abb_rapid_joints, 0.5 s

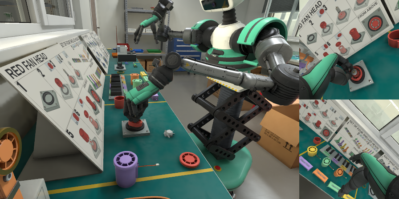R joints 101 56 -53 127 -108 103 -119, 481 -168 257, 0 0 -100, 100 0 0, 96, tips 15 -12 123, 21 106 124, 4 106 125, -13 107 122, -28 104 102. L joints 70 55 -51 95 52 -65 33, 655 283 51, 4 -2 -100, -100 2 -4, 0, tips 12 -42 122, 26 -54 125, 5 -49 122, -10 -43 56, -22 -42 51. Torso joints 135. Camera 772 769 340, -29 -87 -40, -95 31 3
T_ROB_R: MoveAbsJ [100.8,56.1,-52.5,126.5,-107.7,103.2,-119.2], vmax, fine, tool0;
T_ROB_R: g_MoveTo 96.0;
T_ROB_R: Set_thumb [14.9,-12.0,123.1];
T_ROB_R: Set_index [21.1,105.6,124.2];
T_ROB_R: Set_middle [3.9,106.3,125.3];
T_ROB_R: Set_ring [-12.5,106.7,121.6];
T_ROB_R: Set_little [-28.2,104.3,102.2];
T_ROB_L: MoveAbsJ [70.3,55.1,-50.8,94.6,51.5,-65.1,32.7], vmax, fine, tool0;
T_ROB_L: g_MoveTo 0.0;
T_ROB_L: Set_thumb [12.0,-41.5,121.8];
T_ROB_L: Set_index [25.7,-54.4,125.4];
T_ROB_L: Set_middle [5.4,-48.7,122.2];
T_ROB_L: Set_ring [-10.0,-43.4,56.0];
T_ROB_L: Set_little [-21.8,-41.7,50.9];
Set_torso [134.7];

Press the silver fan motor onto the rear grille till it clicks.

T_ROB_L: MoveAbsJ [70.2,55.1,-50.9,94.6,51.5,-65.0,32.7], vmax, fine, tool0;
T_ROB_L: Set_thumb [17.7,-59.9,114.6];
T_ROB_L: Set_index [20.6,-40.4,120.4];
T_ROB_L: Set_middle [5.0,-41.1,119.8];
T_ROB_L: Set_ring [-10.1,-43.6,55.8];
T_ROB_L: Set_little [-21.3,-41.5,51.2];
